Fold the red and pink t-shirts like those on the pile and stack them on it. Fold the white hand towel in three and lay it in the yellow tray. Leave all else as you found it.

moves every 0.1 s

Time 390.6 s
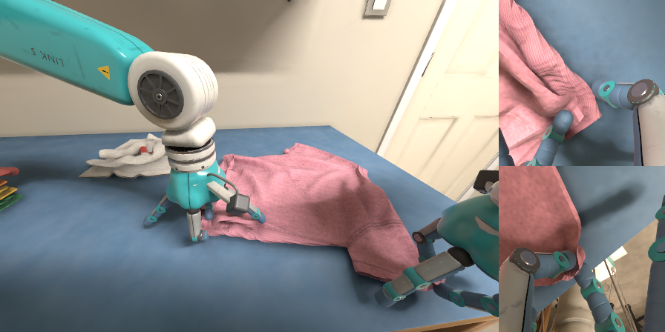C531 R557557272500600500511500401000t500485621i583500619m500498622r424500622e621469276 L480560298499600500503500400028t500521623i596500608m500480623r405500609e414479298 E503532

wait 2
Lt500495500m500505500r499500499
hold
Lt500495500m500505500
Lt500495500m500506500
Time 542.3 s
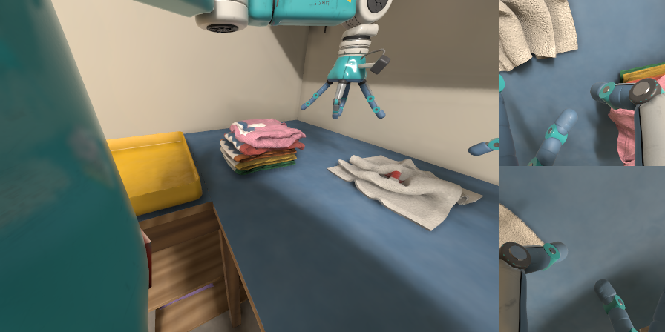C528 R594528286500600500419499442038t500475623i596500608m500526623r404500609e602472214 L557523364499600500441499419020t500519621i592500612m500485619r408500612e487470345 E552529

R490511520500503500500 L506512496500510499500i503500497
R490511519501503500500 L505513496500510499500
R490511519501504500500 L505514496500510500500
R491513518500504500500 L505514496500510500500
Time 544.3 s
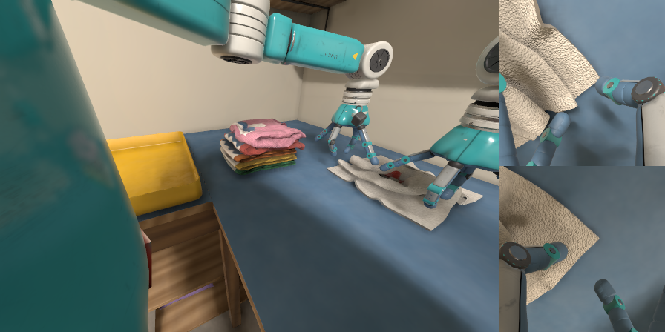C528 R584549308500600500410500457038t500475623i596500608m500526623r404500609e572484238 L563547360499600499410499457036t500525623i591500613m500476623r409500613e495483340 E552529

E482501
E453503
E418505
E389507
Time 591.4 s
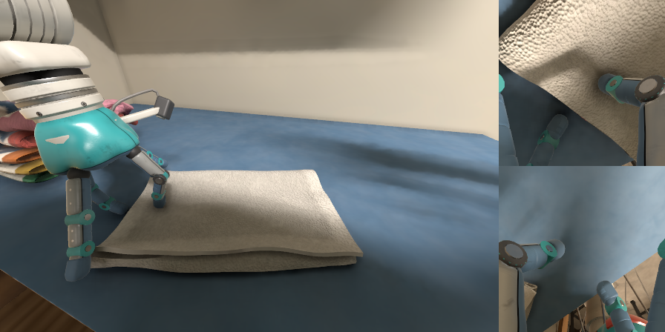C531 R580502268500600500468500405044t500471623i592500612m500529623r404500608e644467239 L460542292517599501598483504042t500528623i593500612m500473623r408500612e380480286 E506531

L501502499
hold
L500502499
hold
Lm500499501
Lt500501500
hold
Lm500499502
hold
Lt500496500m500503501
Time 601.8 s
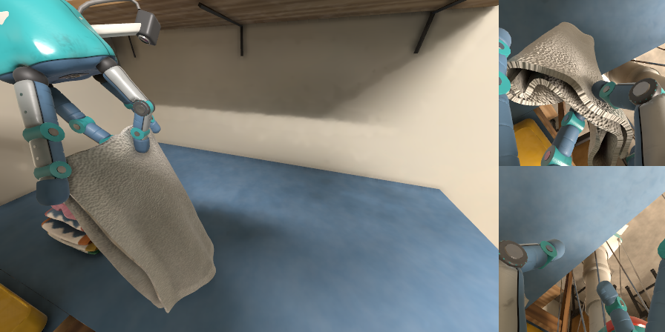C531 R580503269500600500468500405044t500471623i592500612m500529623r404500608e643470239 L463521293523597500597477504004t500520622i577500622m500503622r419500620e380481284 E506531

hold
hold
hold
hold
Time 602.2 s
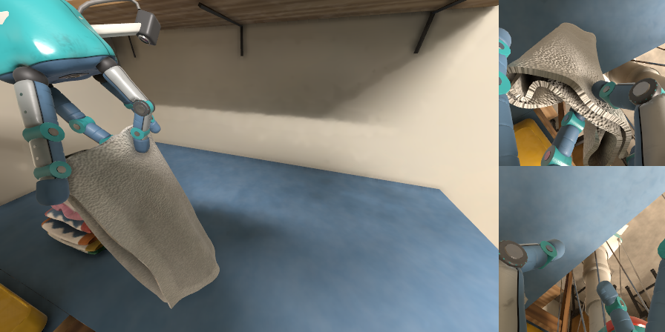C531 R580503269500600500468500405044t500471623i592500612m500529623r404500608e643470239 L463521293523597500597477504004t500520622i577500622m500503622r419500620e380481284 E506531

hold
hold
E509502
E532507
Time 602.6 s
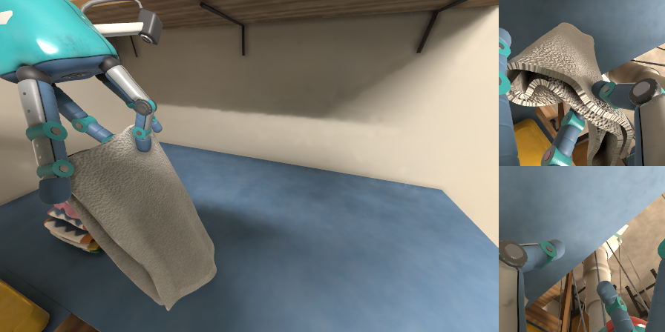C531 R581503267500600500466500406044t500471623i592500612m500529623r404500608e643470236 L464521294523597500597477502004t500520622i577500622m500503622r419500620e381481286 E507532

E565514
E598521
E623526
E635529
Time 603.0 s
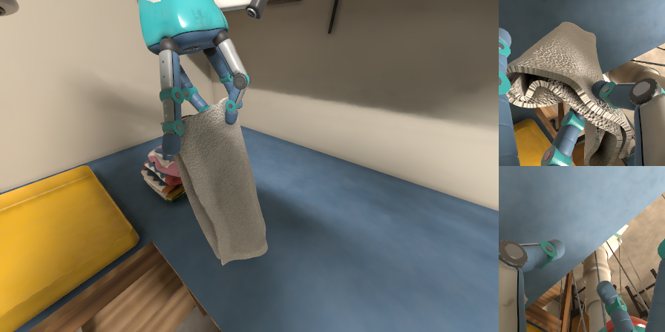C536 R590501232500600500431500427044t500471623i592500612m500529623r404500608e635468179 L493519303521597491590477463004t500520622i577500622m500503622r419500620e415479330 E530537

E632528
E613524
E582518
hold
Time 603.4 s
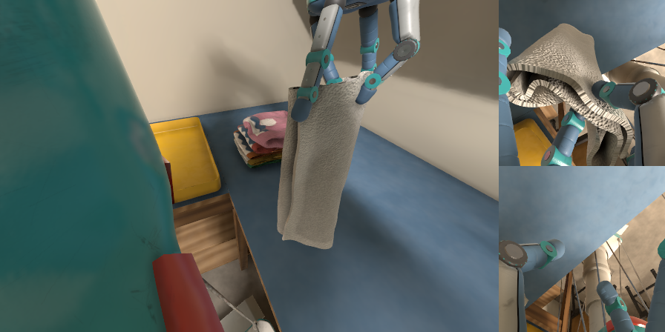C542 R583499193500600500406500466044t500471623i592500612m500529623r404500608e599466125 L528517300515597482564477427004t500520622i577500622m500503622r419500620e469477358 E557542

hold
hold
hold
hold
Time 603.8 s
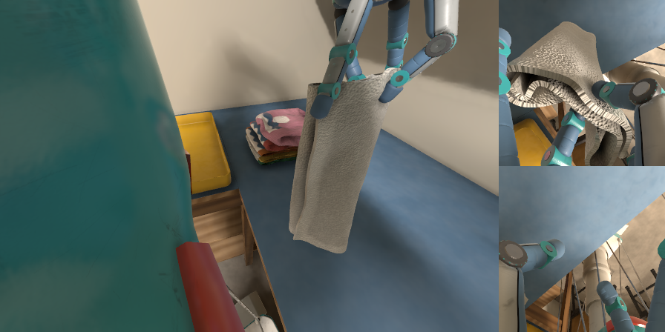C543 R581498189500600500405500470044t500471623i592500612m500529623r404500608e594466121 L531517298514597482561477424004t500520622i577500622m500503622r418500620e475476359 E559543

hold
hold
hold
hold
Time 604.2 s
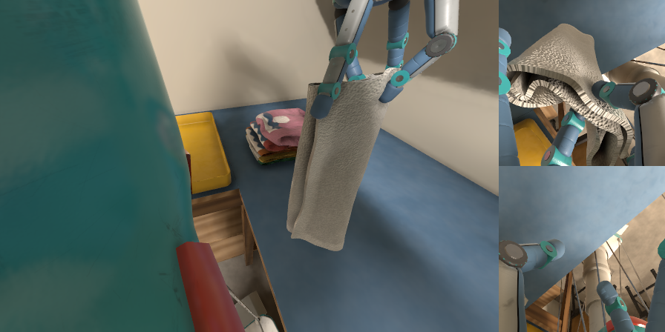C543 R581498189500600500405500470044t500471623i592500612m500529623r404500608e594466121 L531517298514597482561477424004t500520622i577500622m500503622r418500620e475476360 E559543

hold
hold
hold
hold
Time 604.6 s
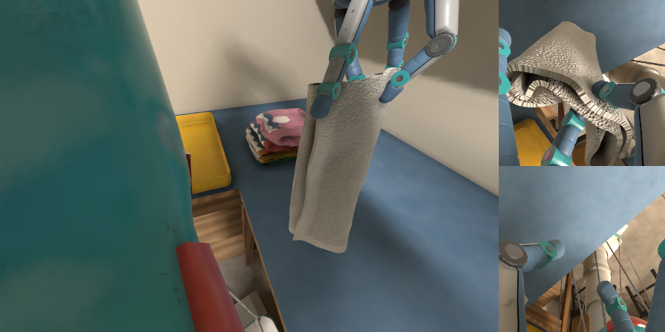C543 R581498189500600500405500470044t500471623i592500612m500529623r404500608e594466121 L531517298514597482561477424004t500520622i577500622m500503622r418500620e475476360 E559543

hold
hold
hold
hold
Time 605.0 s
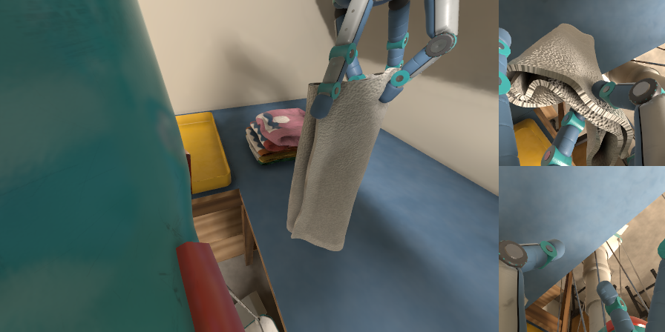C543 R581498189500600500405500470044t500471623i592500612m500529623r404500608e594466121 L531517298514597482561477424004t500520622i577500622m500503622r418500620e475476360 E559543

hold
hold
hold
hold
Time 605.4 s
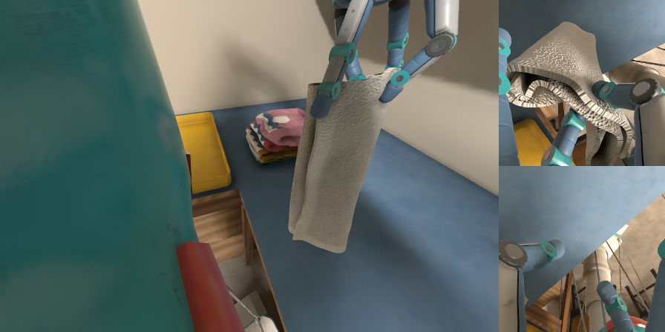C543 R581498189500600500405500470044t500471623i592500612m500529623r404500608e594466121 L531517298514597482561477424004t500520622i577500622m500503622r418500619e475476360 E559543

hold
hold
hold
L499497501
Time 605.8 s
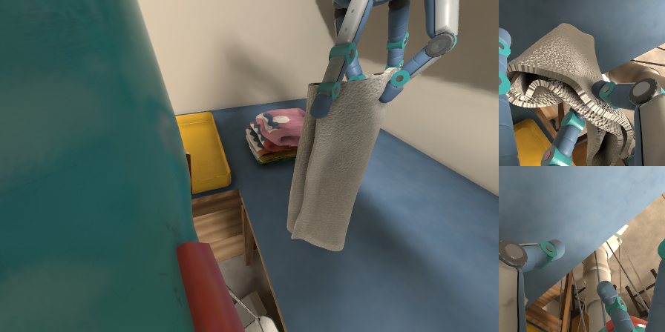C543 R581498189500600500405500470044t500471623i592500612m500529623r404500608e594466121 L531517298514597482561477424004t500520622i577500622m500503622r418500619e475476360 E559543

L498492505
L496486509
L495482512501501501500
L495481513502501501500
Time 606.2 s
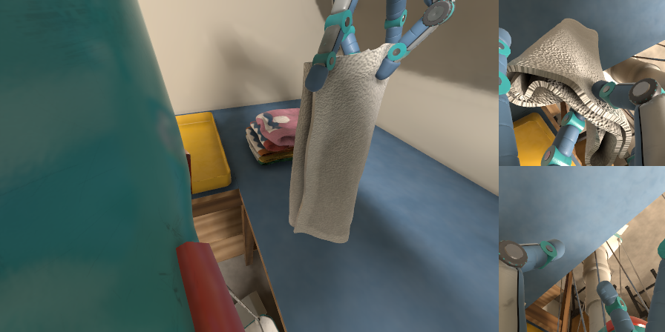C543 R581498189500600500405500470044t500471623i592500612m500529623r404500608e594466121 L530511303513598482560478423004t500520622i577500622m500503622r418500619e472473360 E559543

L495481513502501501500
L494481514501502501500
L493481516501502501500
L492480517502501501500
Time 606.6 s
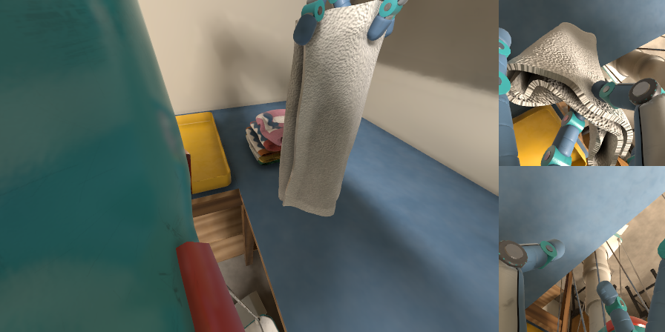C543 R581498189500600500405500470044t500471623i592500612m500529623r404500608e594466121 L527504309511598484559481422004t500520622i577500622m500503622r418500619e467467361 E559543

L491480519502502501500
L491481521502502501500
L489483523502502501500
L488486525503502501500
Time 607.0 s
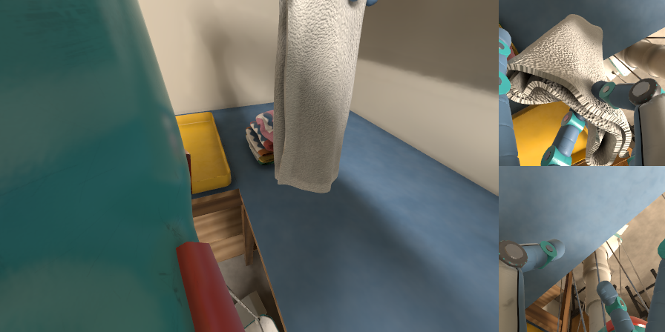C543 R581498189500600500405500470044t500471623i592500612m500529623r404500608e594466121 L523497317510599487558484420004t500520622i577500622m500503622r417500619e460462362 E559543

L486489528503502501500
L484492530502503501500
L479493532502503502500
L475494534502503502500
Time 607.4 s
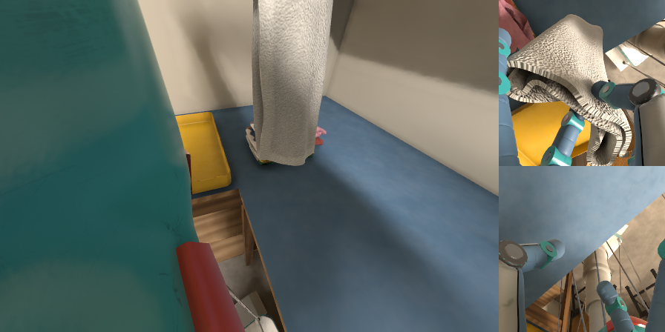C543 R581498189500600500405500470044t500471623i592500612m500529623r404500608e594466121 L515493332507599490554488417004t500520622i577500622m500503623r417500619e448458361 E559543

L471494536502504501500
L468495538503504501500
L465496538503504501500
L463497538503504501500
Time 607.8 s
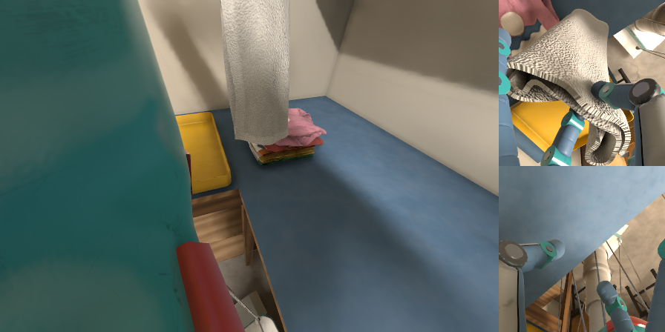C543 R581498189500600500405500470044t500471623i592500612m500529623r404500608e594466121 L501492348505600493550492414004t500520621i577500622m500502623r417500619e429449355 E559543

L462497537502504502500
L462498537502504502500
L463501536502504501500e478472473
L462503535502504500500e482478476
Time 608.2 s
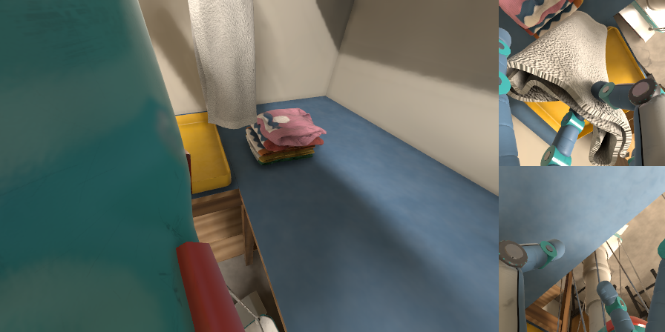C543 R581498189500600500405500470044t500471623i592500612m500529623r404500608e594466121 L484492364502600496545495411004t500520621i577500622m500502623r417500619e417435343 E559543

L462505534502504500500
L461507533502504501500
L461510531502504501500
L462511530501504501500
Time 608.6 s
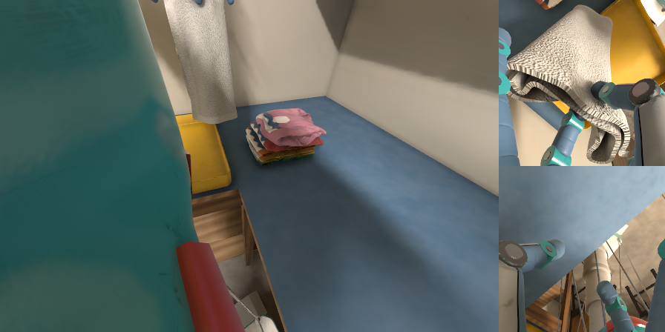C543 R581498189500600500405500470044t500471623i592500612m500529623r404500608e594466121 L468496378501600498541497409004t500520621i577500622m500502623r417500619e412429335 E559543

L463510527501503501500
L464510526502503501500
L466510524502503501500
L468510522501503501500
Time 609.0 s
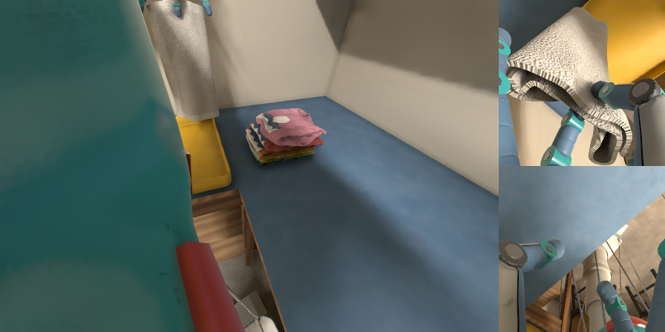C543 R581498189500600500405500470044t500471623i592500612m500529623r404500608e594466121 L452501388500600499537499407004t500520621i577500622m500502623r417500619e411428334 E559543

L470509520501503500500
L472509518
L474509516500502500500
L475509514
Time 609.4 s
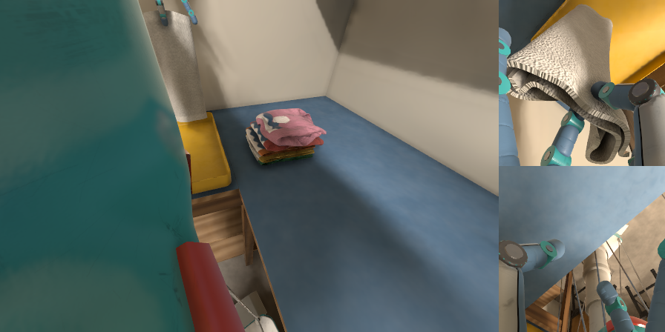C543 R581498189500600500405500470044t500471623i592500612m500529623r404500608e594466121 L440505396500600499534499406004t500520621i577500622m500502623r417500619e410430334 E559543

L477509513500502500500
L479508512
L481508511501501500500
L482507510501501500500
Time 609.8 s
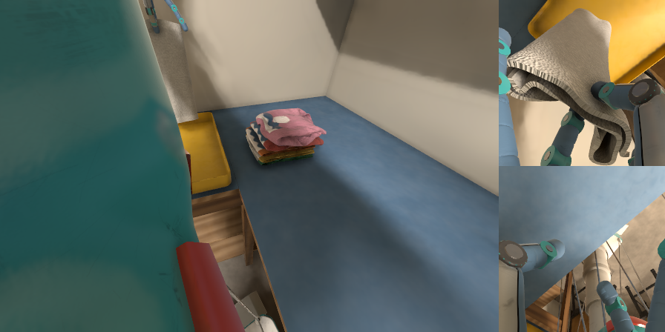C543 R581498189500600500405500470044t500471623i592500612m500529623r404500608e594466121 L431509401500600500533500405004t500520621i577500622m500502623r417500619e411432336 E559543

L483507508
L484507508500501500500
L484507508
L486506507500501500500
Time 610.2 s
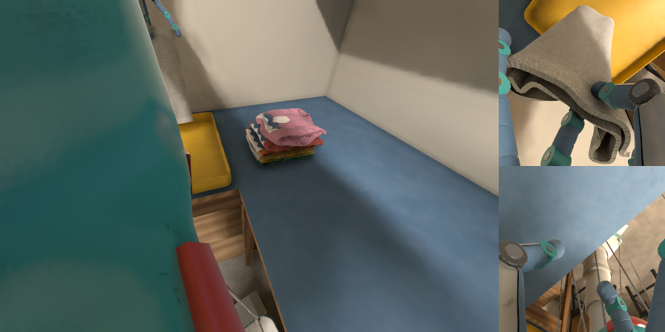C543 R581498189500600500405500470044t500471623i592500612m500529623r404500608e594466121 L425512404501600500532500405004t500520621i577500622m500502623r417500619e411434338 E559543

L491503503
hold
hold
L500498500
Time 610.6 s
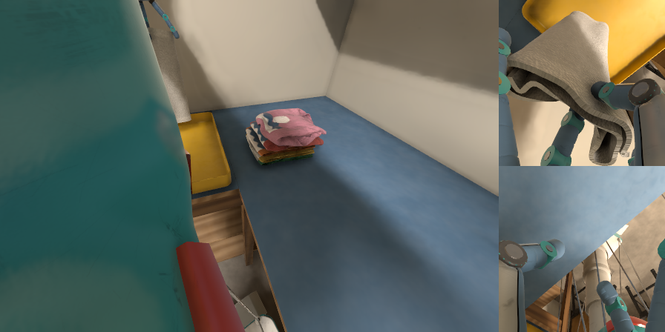C543 R581498189500600500405500470044t500471623i592500612m500529623r404500608e594466121 L423513405501600500531500405004t500520621i577500622m500502623r417500619e411435339 E559543

hold
hold
hold
hold
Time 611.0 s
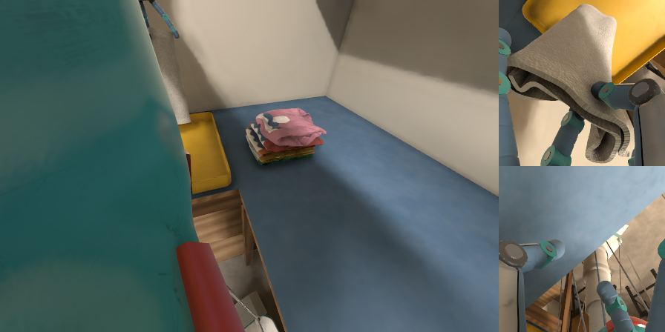C543 R581498189500600500405500470044t500471623i592500612m500529623r404500608e594466121 L423513405501600500531500405004t500520621i577500622m500502623r417500619e411435339 E559543

hold
hold
hold
hold
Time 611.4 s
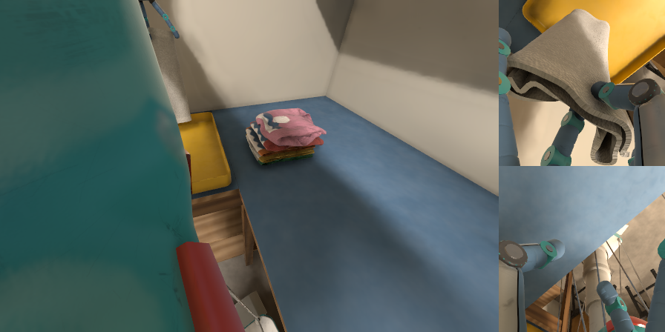C543 R581498189500600500405500470044t500471623i592500612m500529623r404500608e594466121 L423513405501600500531500405004t500520621i577500622m500502623r417500619e411435339 E559543

hold
hold
hold
hold
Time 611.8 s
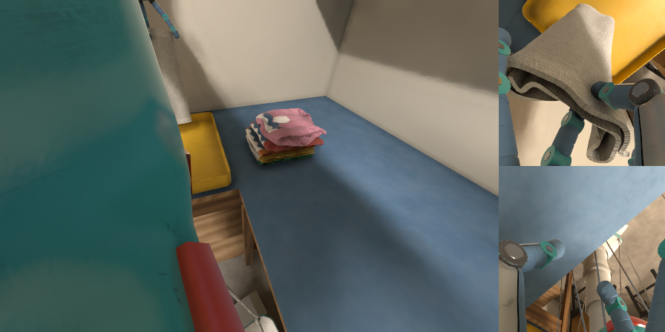C543 R581498189500600500405500470044t500471623i592500612m500529623r404500608e594466121 L423513405501600500531500405004t500520621i577500622m500502623r417500619e411435339 E559543

hold
hold
hold
hold
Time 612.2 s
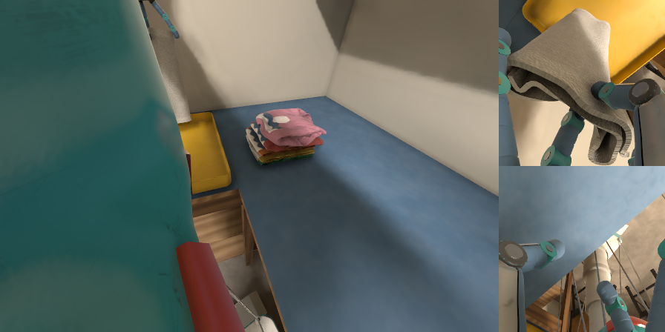C543 R581498189500600500405500470044t500471623i592500612m500529623r404500608e594466121 L423513405501600500531500405004t500520621i577500622m500502623r417500619e411435339 E559543

hold
hold
hold
hold
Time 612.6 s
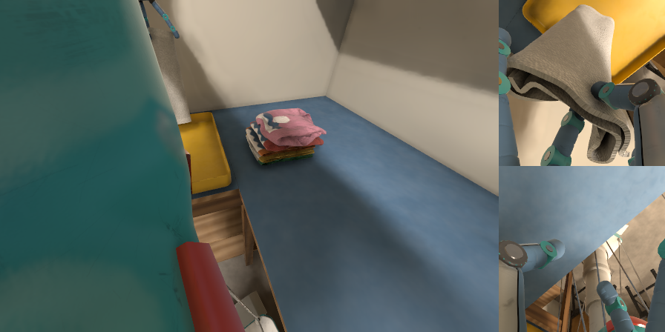C543 R581498189500600500405500470044t500471623i592500612m500529623r404500608e594466121 L423513405501600500531500405004t500520621i577500622m500502623r417500619e411435339 E559543

hold
hold
hold
hold
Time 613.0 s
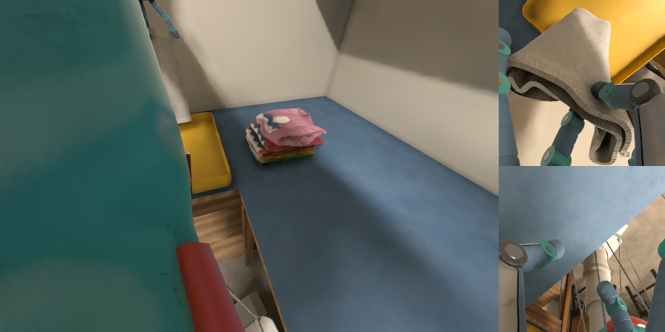C543 R581498189500600500405500470044t500471623i592500612m500529623r404500608e594466121 L423513405501600500531500405004t500520621i577500622m500502623r417500619e411435339 E559543

hold
hold
hold
hold
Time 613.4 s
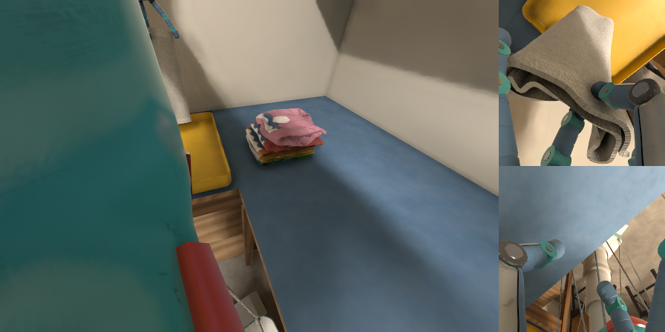C543 R581498189500600500405500470044t500471623i592500612m500529623r404500608e594466121 L423513405501600500531500405004t500520621i577500622m500502623r417500619e411435339 E559543

hold
L498502507500501500500
L496505515
L496507517
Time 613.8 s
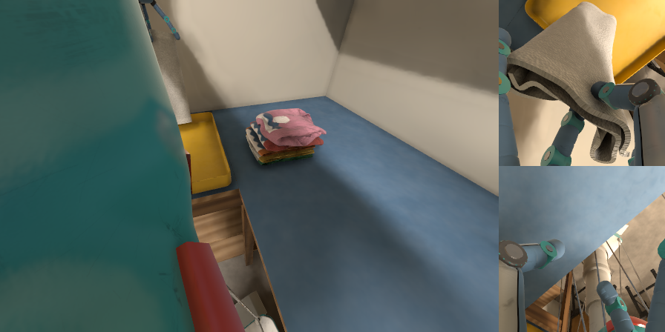C543 R581498189500600500405500470044t500471623i592500612m500529623r404500608e594466122 L422514408501600500531500405004t500520621i577500622m500502623r417500619e413437341 E559543

L496508515500500501500
L497509511
L498510507
L498511505
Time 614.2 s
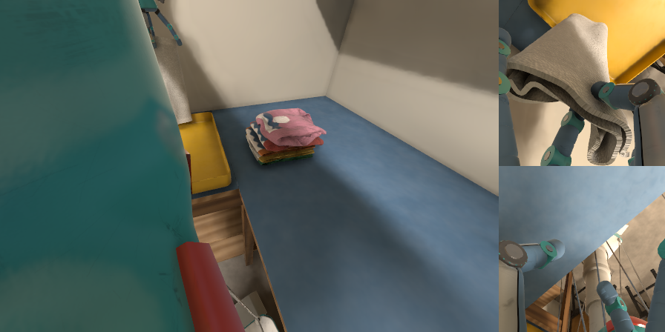C543 R581498189500600500405500470044t500471623i592500612m500529623r404500608e594466121 L421519414500600500531500405004t500520621i577500622m500502623r417500619e415442346 E559543

L499512503
L500514500
L501517497
L502518493
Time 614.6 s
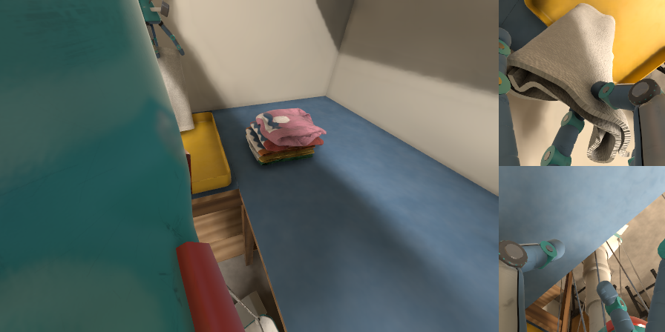C543 R581498189500600500405500470044t500471623i592500612m500529623r404500608e594466121 L421526413500600500531500405004t500520621i577500622m500502623r417500619e417445347 E559543

L502516491
L503512488501501500500
L504508485
L505506481501500500500
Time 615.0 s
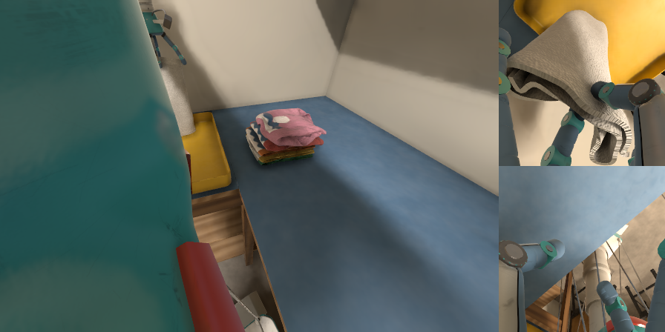C543 R581498189500600500405500470044t500471623i592500612m500529623r404500608e594466121 L423532408500600501530501405004t500520621i577500622m500502623r417500619e415444346 E559543

L506505477501500501500
L507504474
L508504474501500500500
L507505474501500500500
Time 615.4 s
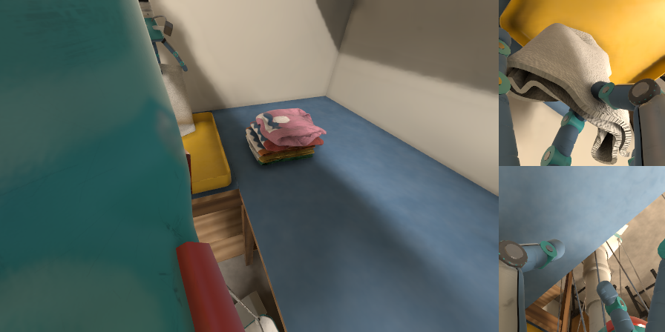C543 R581498189500600500405500470044t500471623i592500612m500529623r404500608e594466121 L426534397499600502530503405004t500519621i577500622m500502623r417500619e413438342 E559543

L507506475501500500500e494491490
L507508476501500500500
L507510477502501500500
L505511478
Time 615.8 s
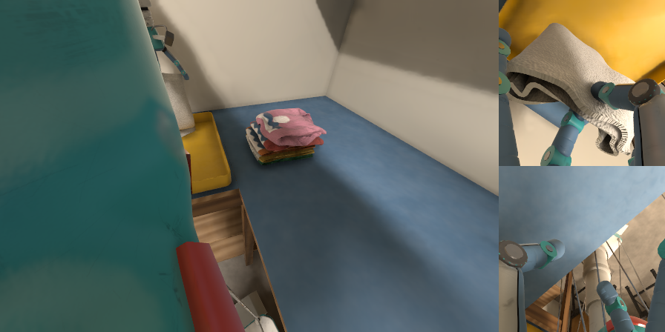C543 R581498189500600500405500470044t500471623i592500612m500529623r404500608e594466121 L430539387499600505530505405004t500519621i577500622m500502623r417500619e412434339 E559543

L505513479501500501500
L506515479502500501500
L506516479502500501500
L506515479
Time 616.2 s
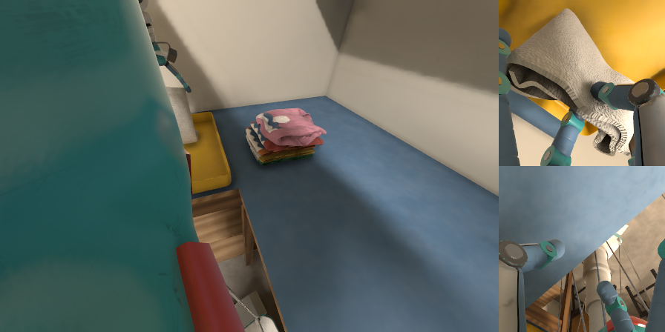C543 R581498189500600500405500470044t500471623i592500612m500529623r404500608e594466121 L432545378497600507530507405004t500519621i577500622m500502623r417500619e412434339 E559543

L506515480502500500500
L506516480
L505517480502500501500
L505517481502500501500
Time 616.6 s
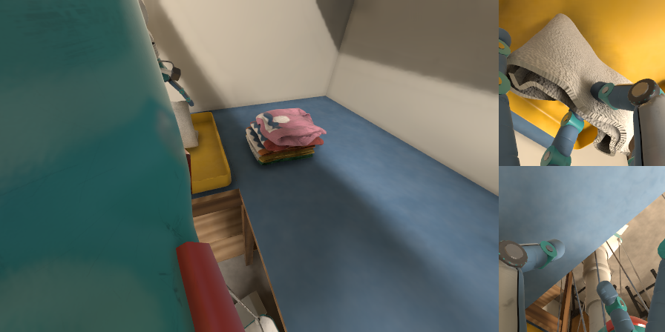C543 R581498189500600500405500470044t500471623i592500612m500529623r404500608e594466121 L435553370496599509530510405004t500519621i577500622m500502623r417500619e414435341 E559543

L505517482
L505517483502500500500
L505518483502500501500
L505518484502500501500
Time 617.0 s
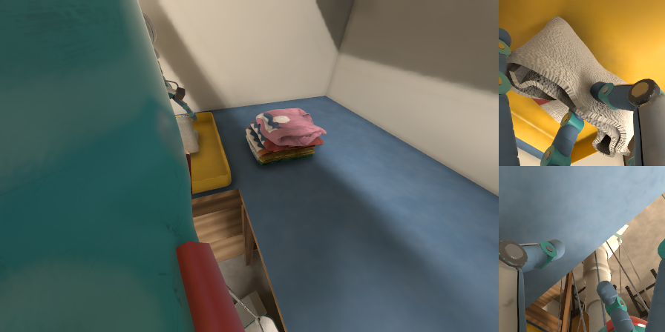C543 R581498189500600500405500470044t500471623i592500612m500529623r404500608e594466121 L437561363496599512530512405004t500519621i577500622m500502623r417500619e415441344 E559543

L504518484502500501500
L504517485
L504516486
L504517486
